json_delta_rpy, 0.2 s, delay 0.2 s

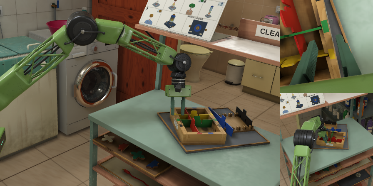R 1010 -7 70, 0 -34 -94, -100 -1 0, 36. Base. Camera 611 -1364 767, 14 91 -39, 99 -13 7

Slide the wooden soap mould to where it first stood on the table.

{"arm": {"position": {"x": 0.1, "y": -3.2, "z": -12.0}}}
